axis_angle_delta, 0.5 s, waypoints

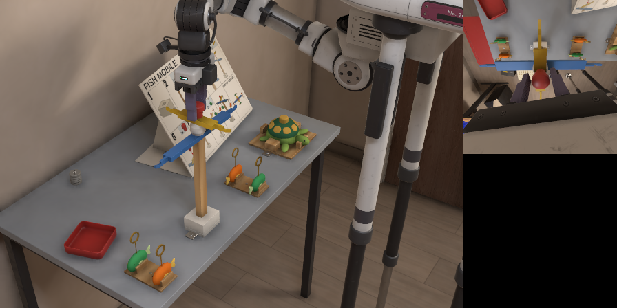R 462 365 343, 1 0 -100, 23 -97 0, 40. Base. Camera -285 1292 1040, 47 -67 -57, -82 -57 0

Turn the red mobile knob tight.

position: 0.0 0.0 0.1; rotation: -0.01 0.00 1.00 65.9
base: 0.0 0.0 0.0
